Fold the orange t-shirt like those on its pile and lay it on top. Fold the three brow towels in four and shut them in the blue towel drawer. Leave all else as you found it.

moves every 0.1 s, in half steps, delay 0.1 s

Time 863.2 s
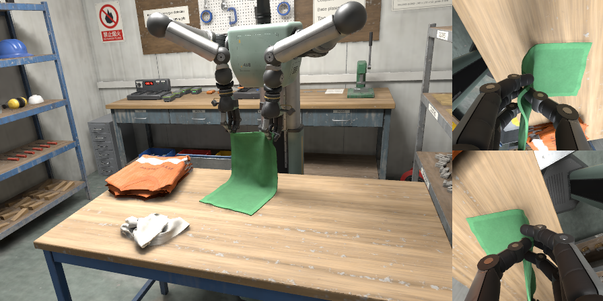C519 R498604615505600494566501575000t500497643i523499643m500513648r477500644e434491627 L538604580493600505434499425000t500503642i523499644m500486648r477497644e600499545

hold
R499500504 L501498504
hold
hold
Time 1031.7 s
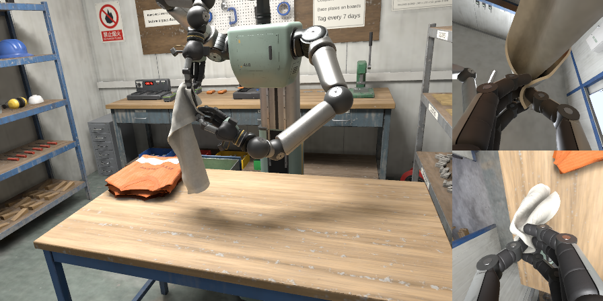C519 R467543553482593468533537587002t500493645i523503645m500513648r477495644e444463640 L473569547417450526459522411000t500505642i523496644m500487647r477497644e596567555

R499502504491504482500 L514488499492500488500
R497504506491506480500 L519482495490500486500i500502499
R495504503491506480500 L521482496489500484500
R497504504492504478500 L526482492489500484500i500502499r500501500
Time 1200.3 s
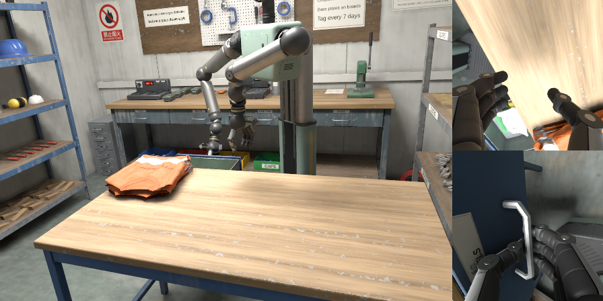C519 R464690729482581444526559577000t500496643i523502645m500508647r477502645e462564802 L508620605500600500429500429060t500540645i523462646m500462647r477462647e562515569

Rt500525483i500488494m500481491r500488494
hold
Ri500490495r500490495
R501496496498500502500
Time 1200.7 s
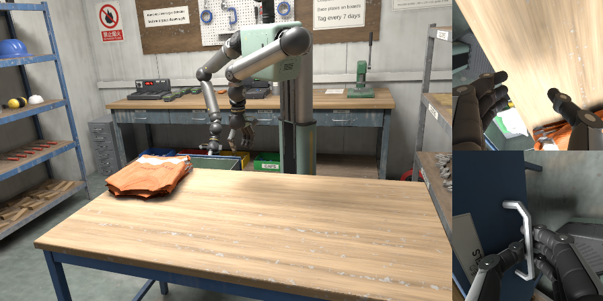C519 R464690729482581444526559577000t500498642i523499644m500509647r477500644e462565801 L508620605500600500429500429060t500540645i523462646m500462647r477462647e562515569

R498496489495500503500
R495494483493500503500t500522485
R492494478493502503500
R491494470493502503500i500492496r500493496
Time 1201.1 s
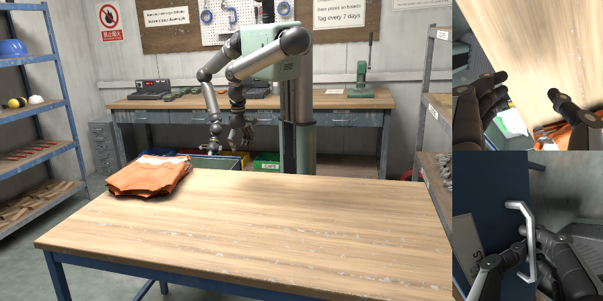C519 R464691727481579441525562575000t500502641i523497643m500512648r477497643e463566801 L508620605500600500429500429060t500540645i523462646m500462647r477462647e562515569

R488494463491500503500m500477490 L502500498
R485492457491500503500r500493497
R484492452493500503500t500516488
R485492450493500503500
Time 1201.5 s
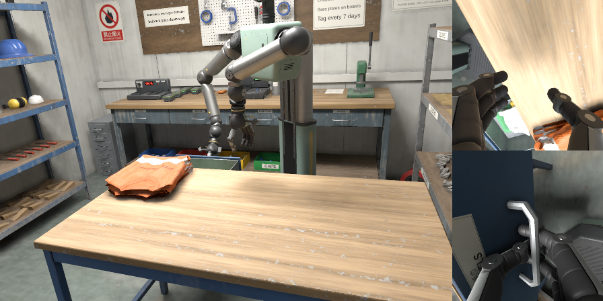C519 R462691722479575437524566571000t500505639i523497642m500513649r477497642e464569799 L508620605500600500429499429060t500540645i523462646m500462647r477462647e562515569

R485492450493500503500
R483492448491500503500
R483492448491500503500
R485494450491500503500t500515490i500493497
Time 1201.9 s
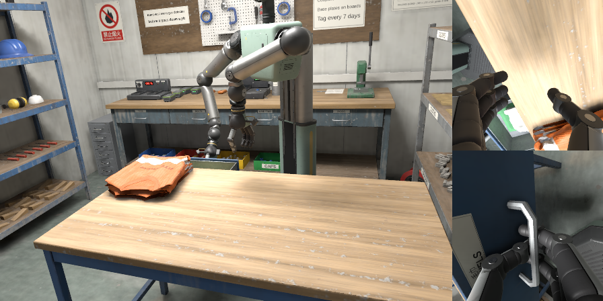C519 R459691714478572434523569568000t500505639i523497643m500513649r477496642e463571795 L508620605500600500429500429060t500540645i523462646m500462647r477462647e562515569

R485494450491500504500t500511492i500495498m500478491r500496498
R485494450491500504500t500508495i500497499m500481492r500498499
R485494450491500503500t500503498i500500501m500484494r500501501
R485494450493500503500t500497501i500503501m500488496r500504502
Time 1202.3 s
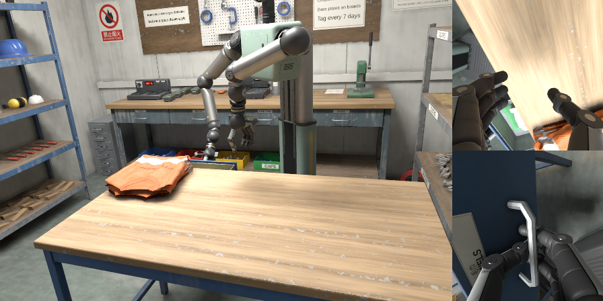C519 R456691706477568431522573564000t500504640i523497643m500513649r477497643e464575791 L508620605500600500429500429060t500540645i523462646m500462647r477462647e562515569

R485494450493500503500t500492503i500505503m500492498r500506503
R485496448t500493502i500504502
R483498446496500501500
R484498442493498503500t500498501i500500501m500493497r500501501
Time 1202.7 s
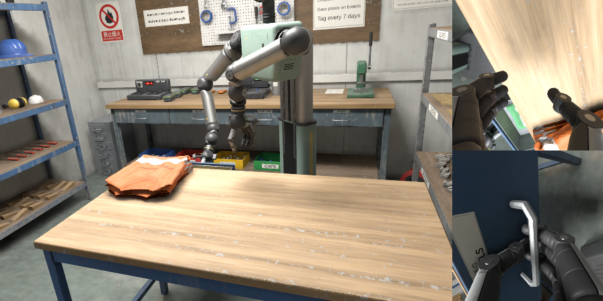C519 R454691698475566429521576562000t500499641i523502645m500511649r477502645e463577786 L509620605500600500429499429060t500540645i523462646m500462647r477462647e562515569

R484496442493498503500t500499501m500492497
R482496442494500501500
R482496440494500501500
R482496440
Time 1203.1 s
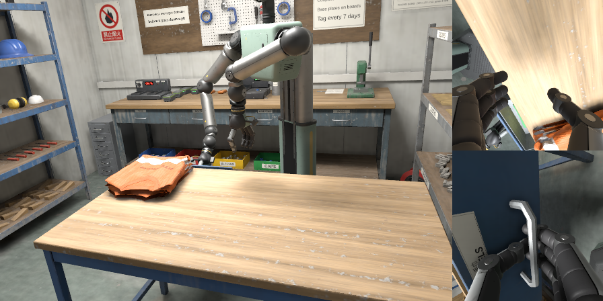C519 R450691688475562426520578559000t500499641i523502645m500510649r477503646e464580780 L508620605500600500429500429060t500540645i523462646m500462647r477462647e562515569

R482496440494498501500t500500501m500492497
R484496442493498503500
R484496442493500503500
R486496445494500501500
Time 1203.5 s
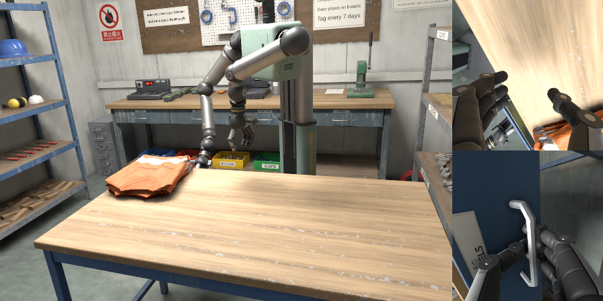C519 R447691678474560424519580557000t500499642i523502646m500510649r477503646e464583773 L508620605500600500429500429060t500540645i523462646m500462647r477462647e562515569

R485496447494498501500
R489496451494498501500
R488496453
R491496458496498501500
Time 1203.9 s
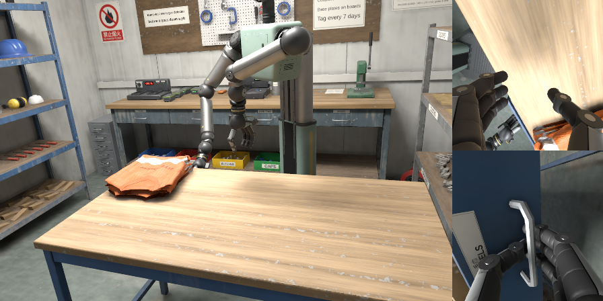C519 R444691670473557422519582554000t500499642i523502646m500510649r477503646e465585767 L508620605500600500429500429060t500540645i523462646m500462647r477462647e562515569

R493496462493498503500
R494496466493500503500
R495496471494500501500
hold
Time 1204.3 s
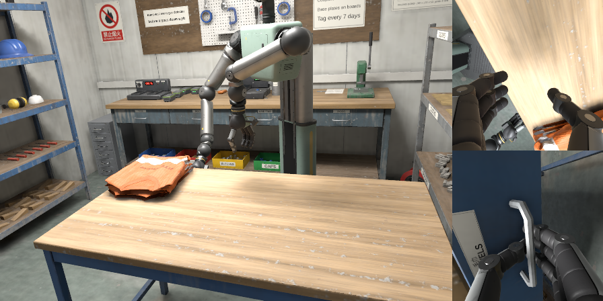C519 R442691664472554421517584551000t500499642i523503646m500510649r477503646e467587762 L508620605500600500429500429060t500540645i523462646m500462647r477462647e562515569

R501496486
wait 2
R501496486
R499496484498498502500
R498496479496498501500
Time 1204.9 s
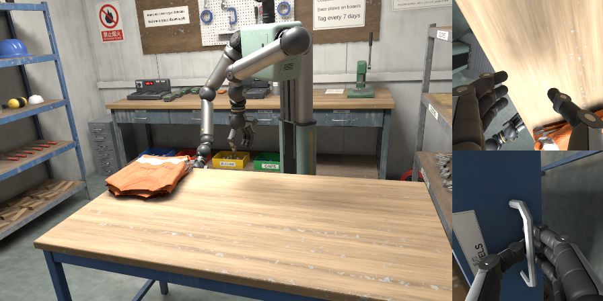C519 R441691663472553420517585551000t500499642i523503646m500510649r477503646e468588761 L509620605500600500429500429060t500540645i523462646m500462647r477462647e562515569

R498496477
R496496475
R496496475
R496496475496498501500
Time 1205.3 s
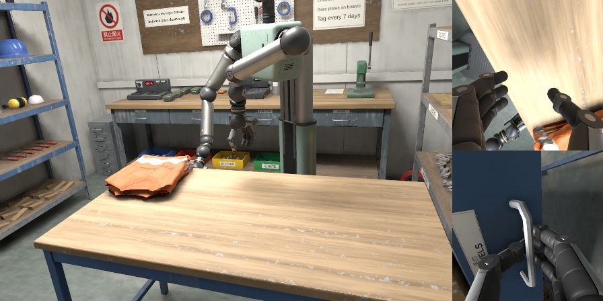C519 R441691661472552419517585550000t500499642i523503646m500510649r477503646e468589759 L509620605500600500429500429060t500540645i523462646m500462647r477462647e562515569

R496496475
R498496475
R498496477
R500496480496500499500
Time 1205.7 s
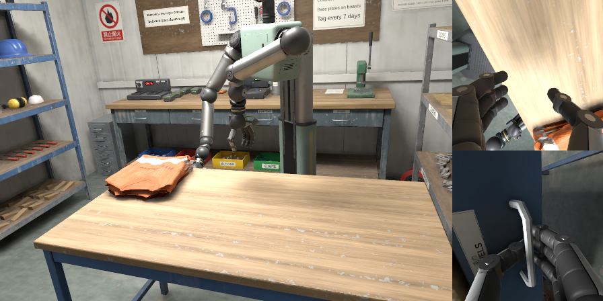C519 R440691658472551419516586549000t500499642i523503646m500510649r477503646e470590756 L509620605500600500429500429060t500540645i523462646m500462647r477462647e562515569

R499496482
hold
R499494484498498502500
hold
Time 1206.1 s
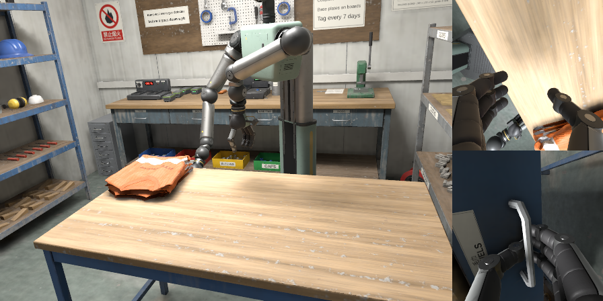C519 R440691657472551419517586548000t500499642i523502646m500510649r477503646e470590755 L509620605500600500429499429060t500540645i523462646m500462647r477462647e562515569

hold
R502494490
R505494497i500499500
R507494505t500498501i500501500m500494497r500501500
R508496510t500495502i500502500m500495497r500502500
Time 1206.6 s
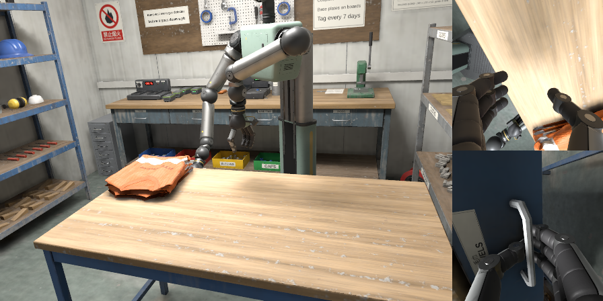C519 R440691657472550418516586548000t500499642i523503646m500510649r477503646e470590756 L508620605500600500429500429060t500540645i523462646m500462647r477462647e562515569

R506498511t500490503i500507501m500500498r500507501
Rt500489502i500509500m500502498r500508500
hold
R502500502i500504500r500504500
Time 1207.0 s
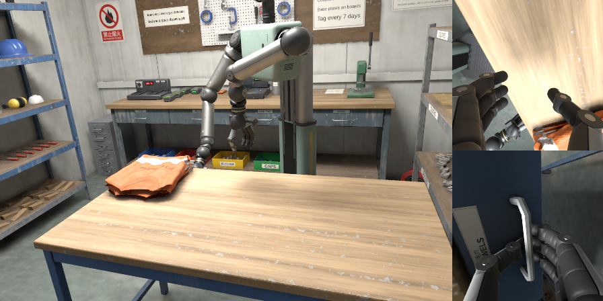C519 R441690659472550418516587547001t500492644i523508646m500510647r477508647e470590757 L509620605500600500429500429060t500540645i523462646m500462647r477462647e562515569

Rt500496501
Rt500495501i500502500m500502500r500502500
Rt500494501i500502500m500502500r500503500
Rt500493501r500502500
R500496500t500491501i500503500m500503500r500503500
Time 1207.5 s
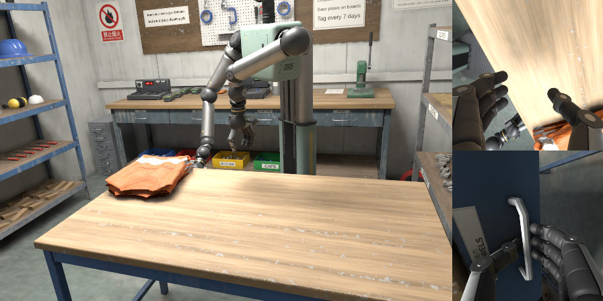C519 R441691659472550418516587547009t500487644i523513646m500513646r477513646e470590757 L509620605500600500429500429060t500540645i523462646m500462647r477462647e562515569

R500496500t500491501
Rt500491502
Rt500491502i500503500m500503500r500503500
R500496498t500490502
Rt500489502i500503500m500503500r500503500
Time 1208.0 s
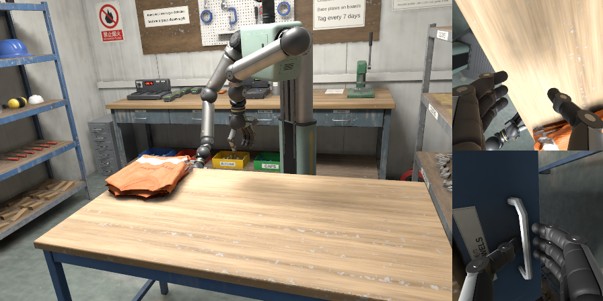C519 R441691660472550418516587547015t500483644i523516646m500516646r477516646e470590758 L509620605500600500429500429060t500540645i523462646m500462647r477462647e562515569

Rt500488502i500503500m500503500r500503500
Rt500488502i500503500m500503500r500503500
R501494496t500486502i500504500m500504500r500504500
R500492498
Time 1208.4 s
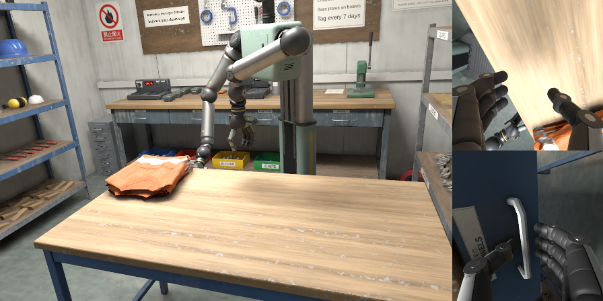C519 R441691660472550418516586548022t500479644i523519646m500519646r477519646e470590758 L509620605500600500429500429060t500540645i523462646m500462647r477462647e562515569

R503486505t500486502i500503500m500503500r500503500e489490504
R505480515t500487502i500503500m500503500r500503500
R508480524t500489502m500502500
R511482528t500497500i500502500m500502500r500502500
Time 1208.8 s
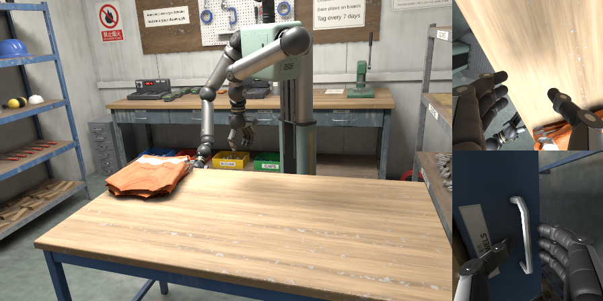C519 R442689662472550418516587547036t500469645i523523646m500523646r477523646e468588760 L509620605500600500429500429060t500540645i523462646m500462647r477462647e562515569

R511482530t500506499
R509482530t500503499i500501500r500501500
R511482528t500508498i500498499m500498499r500498499
R509482528t500501499i500505500m500504500r500505500 Lt500501500i500498500m500498500r500498500
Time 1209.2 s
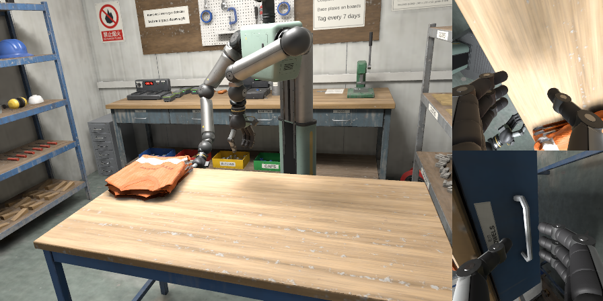C519 R444685668472550418516587547039t500468645i523524646m500525647r477524646e465585767 L509620605500600500429500429060t500540645i523462646m500462647r477462647e562515569

R507478528507500497500m500505500 Lt500502500
R505472527513500494500i500505501m500505501r500505501
R503466531517500495500t500496500i500505500m500506500r500505500 Lt500503500i500497500m500497500r500497500
R503462539518498493500t500498500i500502500m500503500r500502500 Lt500502500i500498500m500498500r500498500
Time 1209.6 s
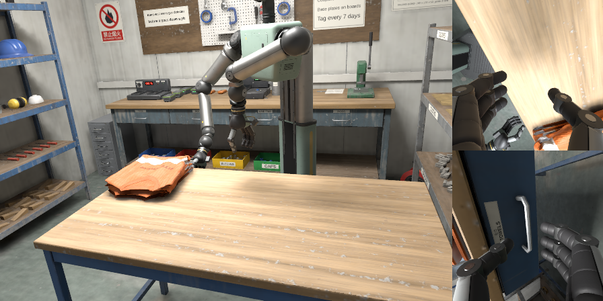C519 R445681674473554421518584551041t500470644i523528646m500528646r477528646e461579775 L509620605500600500429500429062t500541645i523461646m500461646r477461647e562515569

R504456545518498493500t500495501i500505500m500505500r500505500 Lt500504500i500496500m500496500r500496500
R504450547517500495500t500498500i500502500m500502500r500502500 Lt500502500i500499500m500499500r500499500
R504450545517500495500t500495500i500505500m500504500r500505500 Lt500504500i500496500m500496500r500496500
R504450545518500493500t500498500i500502500m500501500r500502500 Lt500502500i500498500m500498500r500499500
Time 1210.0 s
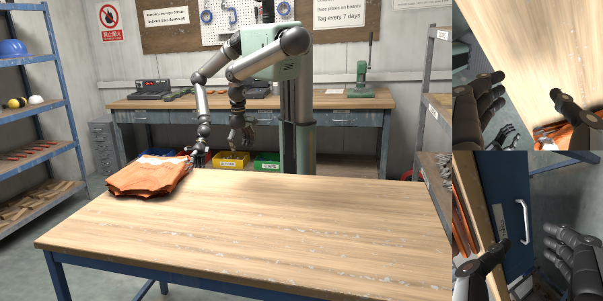C519 R446672683476566429521575562049t500466645i523532646m500532647r477532647e455567785 L508620605500600500429500429068t500543645i523458646m500458647r477458647e562515569

R503450541518500493500t500495500i500505500m500504500r500504500e482442533 Lt500505500i500495500m500495500r500495500
R500450535518500493500t500498500i500502500m500502500r500502500 Lt500502500i500499500m500499500r500499500
R499450528516502493500t500495500i500505500m500505500r500505500 Lt500505500i500496500m500496500r500495500
R498450524514504492500t500498500i500501500m500502500r500502500 Lt500502500i500498500m500498500r500498500
